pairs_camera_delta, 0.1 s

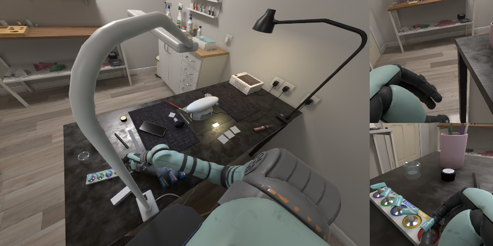R -267 207 543, -60 78 16, -67 -60 44, 1, tips 15 28 90, 16 46 92, 5 36 58. L -505 291 287, 28 25 93, 76 53 -37, 17, tips 13 -24 104, 20 -54 105, 6 -54 106. Base. Head -40 41. Camera 578, 11 -66 -74

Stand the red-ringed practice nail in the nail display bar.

R: position x=+0 y=+0 z=+0 grip=+8 thumb thumb_x=+0 thumb_y=-6 thumb_z=+1 index index_x=-1 index_y=+8 index_z=+0 middle middle_x=+0 middle_y=+0 middle_z=+1 | L: position x=+0 y=+0 z=+0 grip=+1 thumb thumb_x=+0 thumb_y=+0 thumb_z=+0 middle middle_x=+0 middle_y=-1 middle_z=-1 | base forward=+0 left=+0 turn_left=+0.0 | head pan=+0.2 tilt=+0.0
